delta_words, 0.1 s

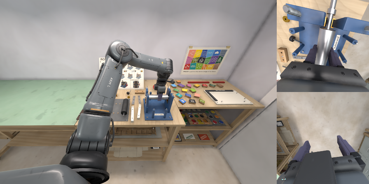R 298 343 -384, 0 100 0, 12 0 -99, 94. L 163 479 577, 0 100 0, 0 0 -100, 39. Base. Head 83 36. Camera 603, 0 59 80, 100 0 0

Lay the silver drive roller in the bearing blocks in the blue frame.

R right 0 L down 8 tipaway 0 close 39 B500500500 E500500
